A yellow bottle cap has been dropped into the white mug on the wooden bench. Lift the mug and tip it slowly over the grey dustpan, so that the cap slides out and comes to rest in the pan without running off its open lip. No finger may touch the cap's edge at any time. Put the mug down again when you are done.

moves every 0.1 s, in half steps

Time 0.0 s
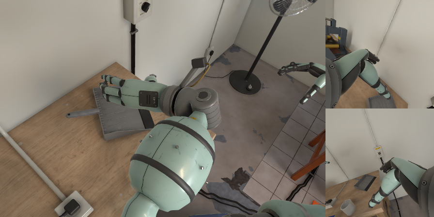C554 R618639380420554474459482589096t515488623i521606624m504606625r487607622e710684348 L490613348473554580596510526096t515512623i521394624m504394625r487393622e493606240

R501500496 L501500496
L494500494500502500500
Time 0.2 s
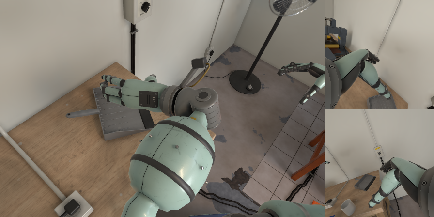C554 R618639379420554474459482589096t515488623i521606624m504606625r487607622e710685348 L490613348473554580596510526096t515512623i521394624m504394625r487393622e493606240

L491504492499506502500
L482510488499514502500
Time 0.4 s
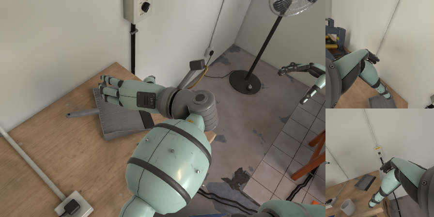C554 R618639380420554474459482589096t515488623i521606624m504606625r487607622e710685348 L489614348475554580597511523096t515512623i521394624m504394625r487393622e492608240

L472518484498522503500
L466528482495528504500e472566481
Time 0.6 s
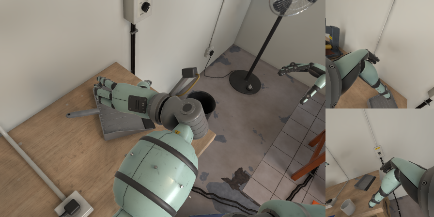C554 R618639379420554474459482589096t515488623i521606624m504606625r487607622e710685348 L486617347483555582598512513096t515512623i521394624m504394625r487393622e488617237

L467536485495532504500e491548463
L471544486495536504500e506536451
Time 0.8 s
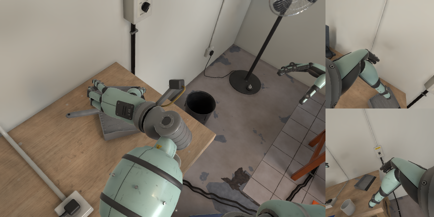C554 R618639379420554474459482589096t515488623i521606624m504606625r487607622e710685348 L483621346492556583599514500096t515512623i521394624m504394625r487393622e487623231

L476554486492540504500e508536455
L477568487491546503500e507540464
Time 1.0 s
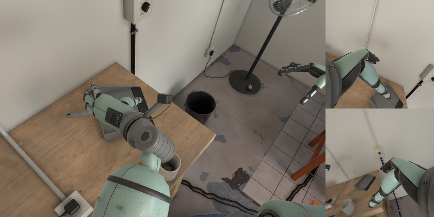C554 R618639379420554474459482589096t515488623i521606624m504606625r487607622e710685348 L482627345504558581598515484096t515512623i521394624m504394625r487393622e490628222

L482578491490550501500
L489586495491550499500
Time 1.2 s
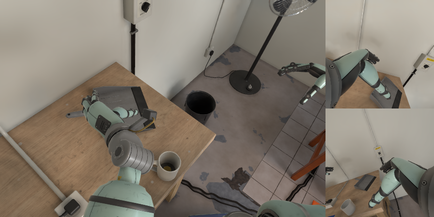C554 R618639379420554474459482589096t515488623i521606624m504606625r487607622e710685348 L481637345520561577593514465096t515512623i521394624m504394625r487393622e492632216

L498586499491548499500
R501498498 L504582498491546499500
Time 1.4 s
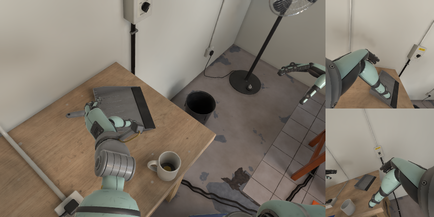C554 R618639379420554474459482589096t515488623i521606624m504606625r487607622e710685348 L482646345533563570585512449096t515512623i521394624m504394625r487393622e493635213

L508580498492544497500
L511580498493544496500
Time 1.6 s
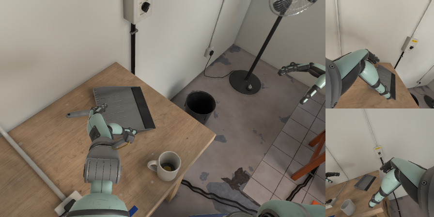C554 R618639380420554474459482589096t515488623i521606624m504606625r487607622e710685348 L483655345545564562576509436096t515512623i521394624m504394625r487393622e493639213

L513580499493544496500
L516582498494544494500
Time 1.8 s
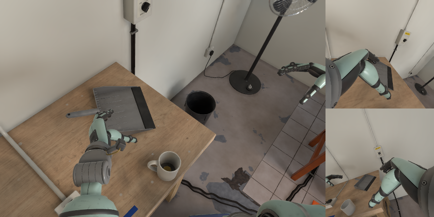C554 R618639380420554474459482589096t515488623i521606624m504606625r487607622e710685348 L485663344556564553565506424096t515512623i521394624m504394625r487393622e490645215

L521586497496548492500
L524586497496550492500
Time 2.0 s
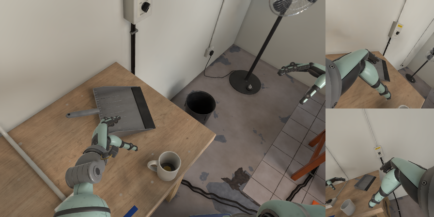C554 R618639380420554474459482589096t515488623i521606624m504606625r487607622e710685348 L488673344566563540550503413096t515512623i521394624m504394625r487393622e487652218

L524582497495552489500
L522576496496552488500
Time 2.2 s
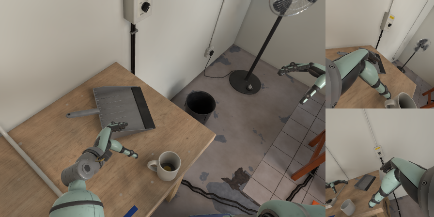C554 R618639380420554474459482589096t515488623i521606624m504606625r487607622e710685348 L491681343576560525532499405096t515512623i521394624m504394625r487393622e484657223

L522566493500550486500
L519554489502546487500
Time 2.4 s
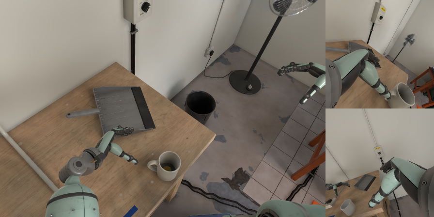C554 R618639380420554474459482589096t515488623i521606624m504606625r487607622e710685348 L493687342581557514519498402096t515512623i521394624m504394625r487393622e482659229

L513538487503538488500
L508524488504530491500
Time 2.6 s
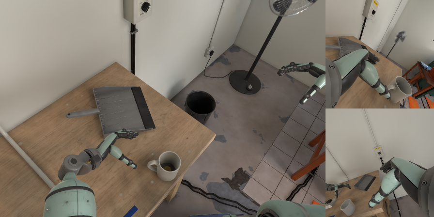C554 R618639380420554474459482589096t515488623i521606624m504606625r487607622e710685348 L495692340585552501501499400096t515512623i521394624m504394625r487393622e480660234

L504512491502520494500
L502504494502512497500
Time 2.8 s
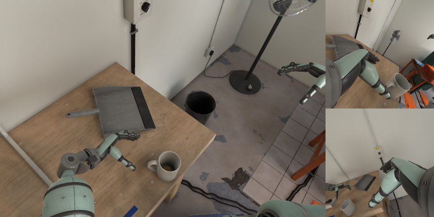C554 R618639380420554474459482589096t515488623i521606624m504606625r487607622e710685348 L495693340586550495495500400096t515512623i521394624m504394625r487393622e478660237

hold
hold
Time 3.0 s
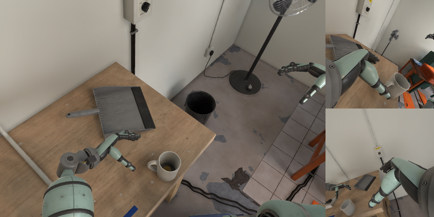C554 R618639380420554474459482589096t515488623i521606624m504606625r487607622e710685348 L495693339586550494493500400096t515512623i521394624m504394625r487393622e478660238

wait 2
L502498497
L502498494
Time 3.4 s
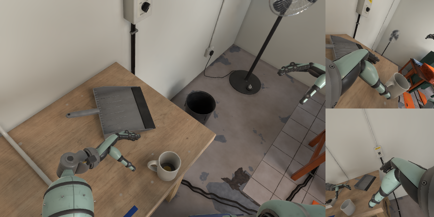C554 R618639380420554474459482589096t515488623i521606624m504606625r487607622e710685348 L495693339586550495494500400096t515512623i521394624m504394625r487393622e478660238

hold
hold
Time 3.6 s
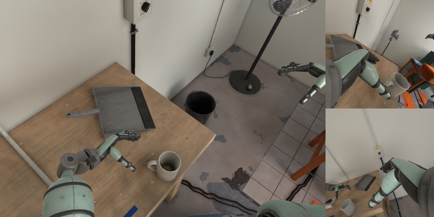C554 R618639380420554474459482589096t515488623i521606624m504606625r487607622e710685348 L495693339586550495494500400096t515512623i521394624m504394625r487393622e478660238

hold
L509504497
